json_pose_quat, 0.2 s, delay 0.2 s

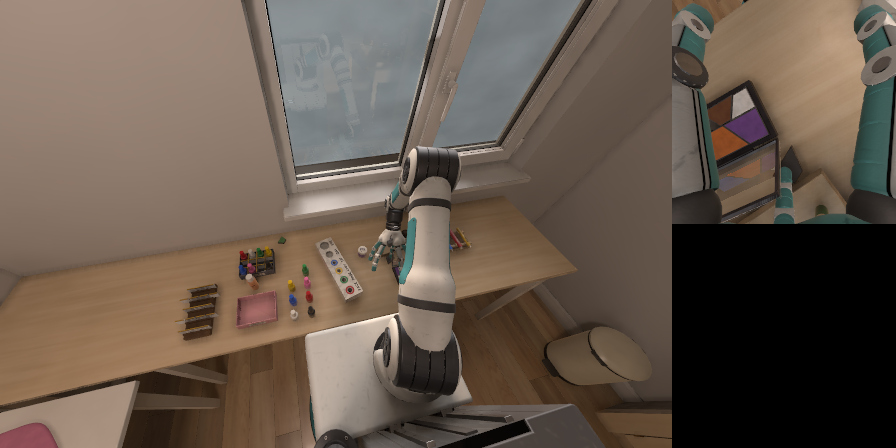R 424 -150 76, -58 16 -80, 81 12 -57, 158, tips 0 -89 147, 85 -27 147, 52 72 147, -52 73 146, -85 -27 147. Base. Camera 17 169 908, 62 -14 -77, -21 -98 0
{"arm": {"position": [0.424, -0.150, 0.076], "rotation": [0.284, -0.647, -0.692, 0.147], "gripper": 0.158, "thumb": [0.000, -0.089, 0.147], "index": [0.085, -0.027, 0.147], "middle": [0.052, 0.072, 0.147], "ring": [-0.052, 0.073, 0.146], "little": [-0.085, -0.027, 0.147]}, "base": [0.000, 0.000, 0.000]}

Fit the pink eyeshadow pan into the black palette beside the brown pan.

{"arm": {"position": [0.412, -0.117, 0.074], "rotation": [0.295, -0.644, -0.691, 0.148], "index": [0.084, -0.027, 0.147], "ring": [-0.052, 0.076, 0.145]}}
